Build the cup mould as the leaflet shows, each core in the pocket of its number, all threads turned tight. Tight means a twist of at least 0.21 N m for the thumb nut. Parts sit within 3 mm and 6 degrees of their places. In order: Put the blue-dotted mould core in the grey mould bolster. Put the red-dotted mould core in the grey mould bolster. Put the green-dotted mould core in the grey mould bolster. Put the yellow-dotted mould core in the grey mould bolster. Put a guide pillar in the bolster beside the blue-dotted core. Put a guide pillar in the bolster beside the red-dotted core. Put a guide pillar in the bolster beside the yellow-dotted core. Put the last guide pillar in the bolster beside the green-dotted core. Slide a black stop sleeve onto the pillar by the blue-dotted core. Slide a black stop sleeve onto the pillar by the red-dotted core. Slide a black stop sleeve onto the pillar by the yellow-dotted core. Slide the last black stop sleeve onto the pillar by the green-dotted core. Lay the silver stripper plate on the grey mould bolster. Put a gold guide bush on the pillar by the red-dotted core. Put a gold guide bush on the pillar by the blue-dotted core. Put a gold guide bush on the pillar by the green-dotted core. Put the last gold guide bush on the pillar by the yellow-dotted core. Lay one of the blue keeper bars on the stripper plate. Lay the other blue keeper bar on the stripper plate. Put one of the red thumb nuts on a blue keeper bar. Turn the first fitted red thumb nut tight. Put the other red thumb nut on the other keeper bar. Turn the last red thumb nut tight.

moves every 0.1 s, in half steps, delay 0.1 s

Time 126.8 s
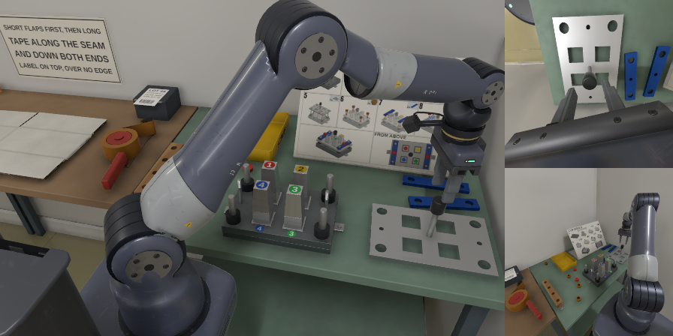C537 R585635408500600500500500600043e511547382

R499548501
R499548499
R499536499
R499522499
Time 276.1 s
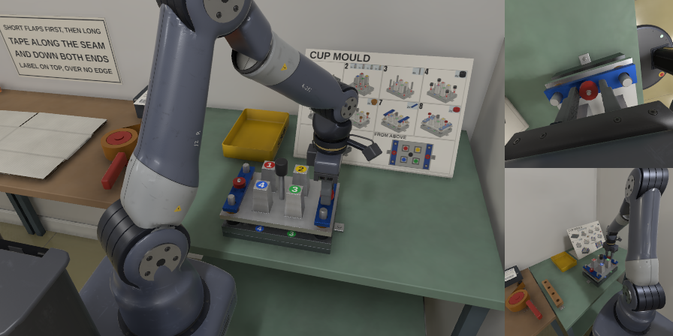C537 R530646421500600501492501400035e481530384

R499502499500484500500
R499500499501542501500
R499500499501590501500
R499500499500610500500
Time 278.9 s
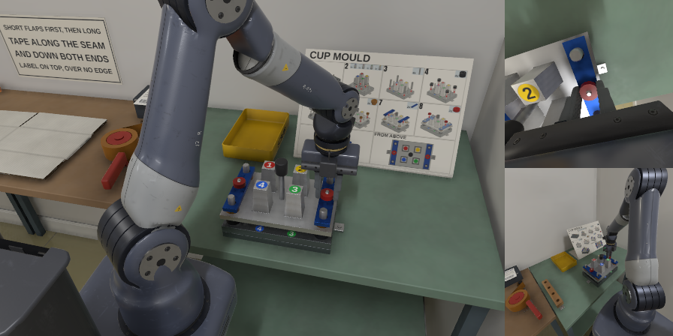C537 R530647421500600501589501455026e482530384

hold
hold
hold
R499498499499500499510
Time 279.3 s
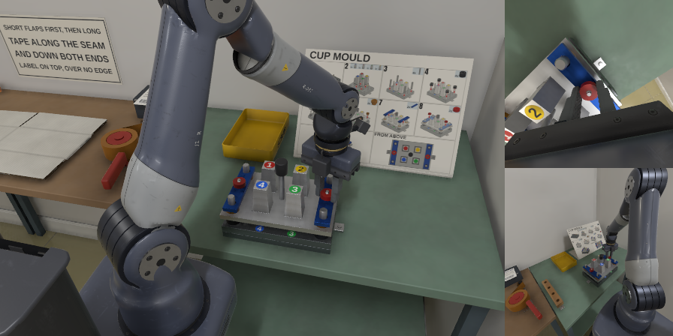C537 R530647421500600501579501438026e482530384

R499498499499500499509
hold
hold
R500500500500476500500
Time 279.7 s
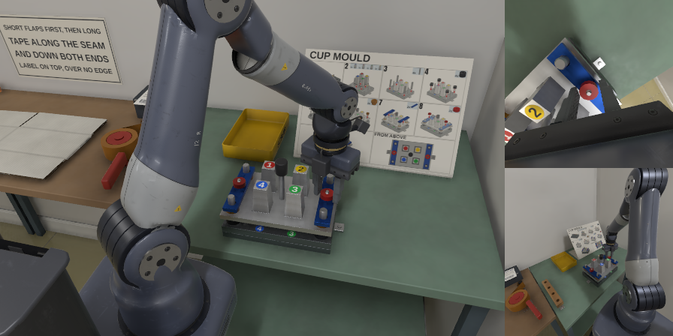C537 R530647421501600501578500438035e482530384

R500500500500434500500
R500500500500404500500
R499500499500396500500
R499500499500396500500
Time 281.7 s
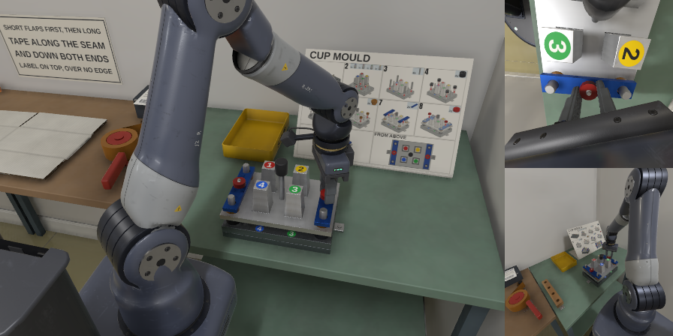C537 R530647421500600501488499599027e482530384

R500500500500556500500
R500500500500580500500
R500500500500588500500
R500500500500588500500
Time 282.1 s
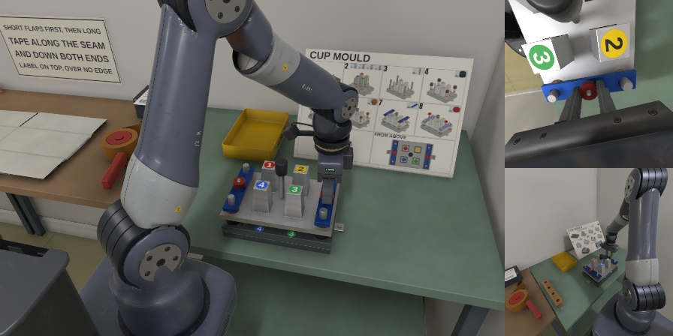C537 R530647421500600500531500595026e482530384

R500500500500590500500
R500500500500590500500
R500500500501592499500
R500500500501572499500
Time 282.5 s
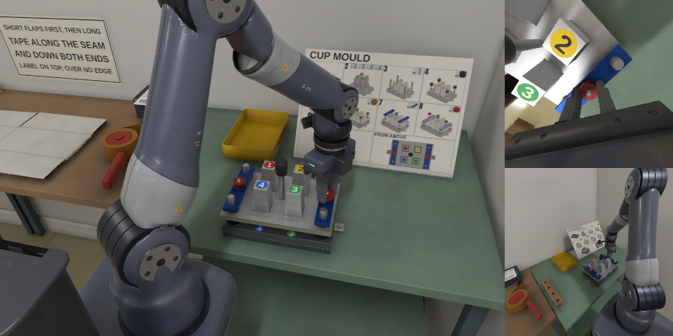C537 R530647421500600500583500556026e482530385

R500500500501536499500
hold
hold
R500500500500504500512
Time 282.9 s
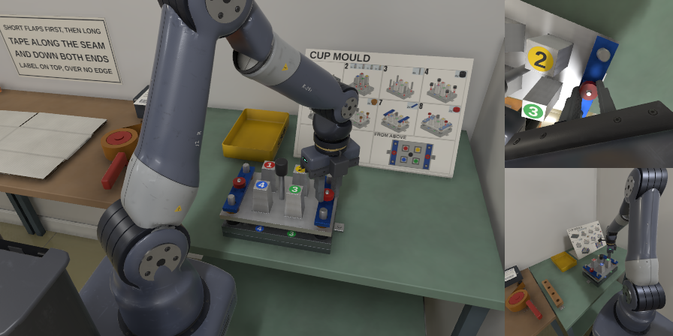C537 R530647421500600500593500536026e482530384

hold
hold
hold
R499496499
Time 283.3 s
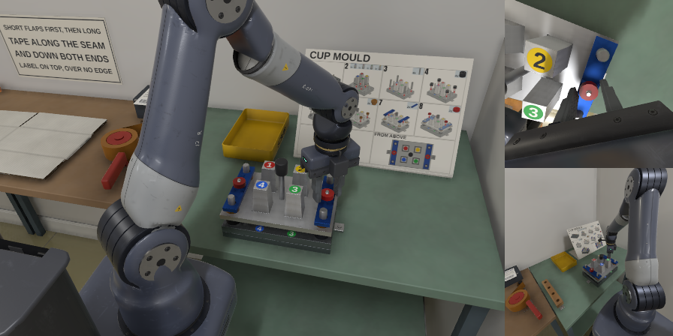C537 R530647421500600500594500535038e482530385

R499482499
R501466499
R501442499
R500422500
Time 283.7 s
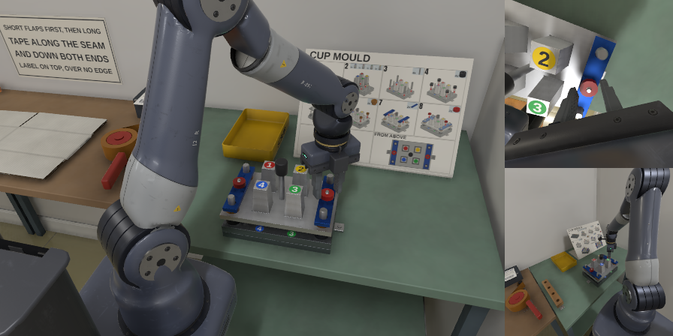C537 R530642421500600500594500535038e478528382

R499412499
R500412500
R500428500
R500448500
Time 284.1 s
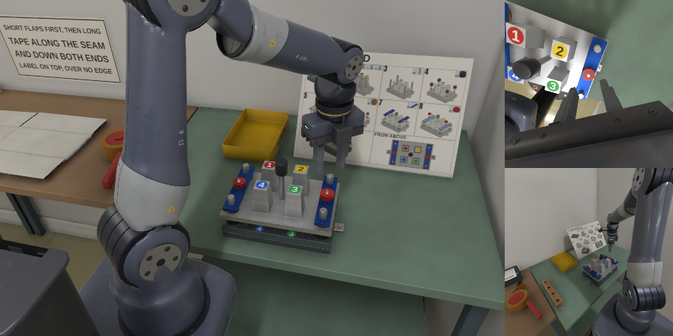C537 R530623421500600501594500535038e470524376

R500468500
R500480500
hold
hold
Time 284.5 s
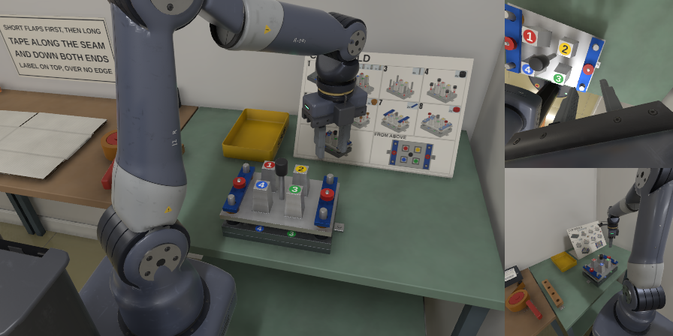C537 R530617421500600501594500535038e469524375

hold
hold
hold
hold
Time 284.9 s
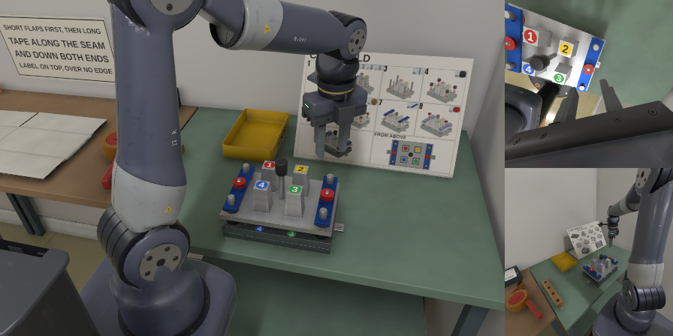C537 R530617421500600500594500535038e469524375

hold
hold
hold
hold
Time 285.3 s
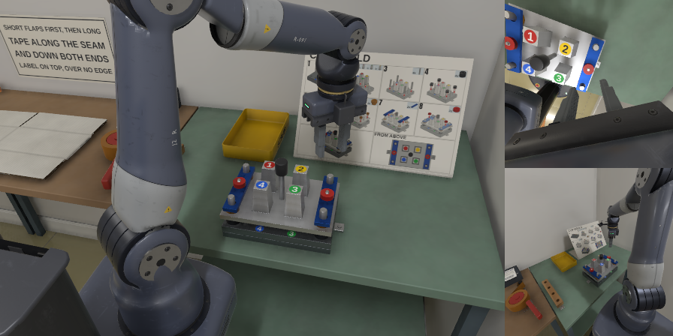C537 R530617421500600500594500535038e469524375

done
